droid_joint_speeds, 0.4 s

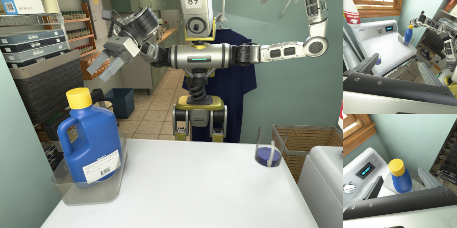R joints 124 23 -109 69 -115 91 82, 631 -263 1307, 59 -57 -57, -70 -72 0, 95. L joints 109 66 -20 102 -60 107 18, 272 285 1463, 62 -63 -47, -71 -70 0, 110. Torso joints 471. Camera 1144 30 1453, -87 -16 -46, -15 99 -5

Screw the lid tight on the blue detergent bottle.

[0.17, 0.11, 0.08, 0.37, 0.08, 0.25, 0.13, 0.14, 0.00, 0.00, 0.00, 0.00, 0.00, 0.00, 0.00, 0.00, 0.000]
